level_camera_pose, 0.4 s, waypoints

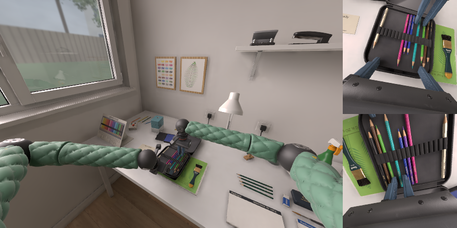R 65 583 610, -2 100 -3, -85 0 52, 16. L -48 589 499, 29 83 48, 86 0 -52, 104. Base. Camera 640, 0 43 90, 100 0 0
R516646402498600497415500552016 L488647375529583548586500448104 B500500500

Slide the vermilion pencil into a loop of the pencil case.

R516638400499600498414500552000 L488650375528583548586500449104
